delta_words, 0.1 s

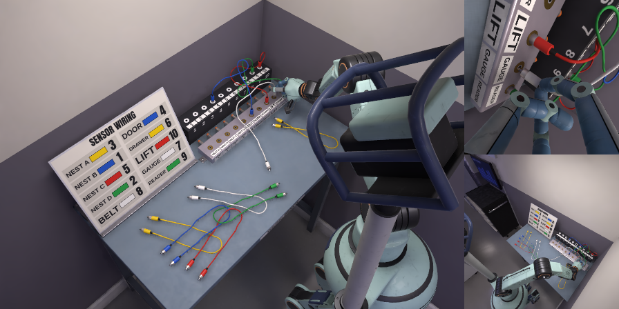R 183 1162 1192, -61 54 58, -36 -84 40, 12, tips 0 28 102, 6 2 142, -7 3 142. Base. Camera 1240, 0 80 60, 100 0 0

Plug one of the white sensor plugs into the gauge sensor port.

R near 1 tipaway 2 tipleft 2 open 2i485498491m515498491
